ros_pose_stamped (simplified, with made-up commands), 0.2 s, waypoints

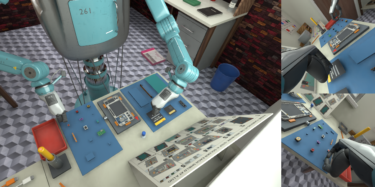R 314 -283 19, 0 0 -100, 100 -6 0, 0, tips 18 35 106, 19 55 108, 7 43 68. L 524 65 52, 0 -1 -100, -9 100 -1, 0, tips 21 -44 80, 17 -47 124, 6 -44 74. Base. Camera 761 -257 641, -47 42 -77, 58 81 9
right_pose: {position: {x: 0.3144, y: -0.2832, z: 0.0188}, orientation: {x: -0.727, y: -0.687, z: 0.000, w: 0.000}}
right_gripper: {position: 0.0000}
right_thumb: {thumb_x: 0.0177, thumb_y: 0.0354, thumb_z: 0.1065}
right_index: {index_x: 0.0187, index_y: 0.0546, index_z: 0.1079}
right_middle: {middle_x: 0.0067, middle_y: 0.0432, middle_z: 0.0677}
left_pose: {position: {x: 0.5238, y: 0.0650, z: 0.0517}, orientation: {x: 0.046, y: -0.999, z: 0.004, w: 0.001}}
left_gripper: {position: 0.0000}
left_thumb: {thumb_x: 0.0209, thumb_y: -0.0439, thumb_z: 0.0804}
left_index: {index_x: 0.0174, index_y: -0.0467, index_z: 0.1242}
left_middle: {middle_x: 0.0059, middle_y: -0.0436, middle_z: 0.0741}
base: {forward: 0.0000, left: 0.0000, turn_left: 0.000}

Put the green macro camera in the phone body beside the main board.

right_pose: {position: {x: 0.3153, y: -0.2837, z: 0.0274}, orientation: {x: -0.727, y: -0.687, z: 0.000, w: 0.000}}
right_thumb: {thumb_x: 0.0185, thumb_y: 0.0384, thumb_z: 0.1054}
right_index: {index_x: 0.0189, index_y: 0.0523, index_z: 0.1067}
right_middle: {middle_x: 0.0066, middle_y: 0.0432, middle_z: 0.0670}
left_thumb: {thumb_x: 0.0209, thumb_y: -0.0440, thumb_z: 0.0803}
left_index: {index_x: 0.0169, index_y: -0.0473, index_z: 0.1240}
left_middle: {middle_x: 0.0063, middle_y: -0.0437, middle_z: 0.0741}
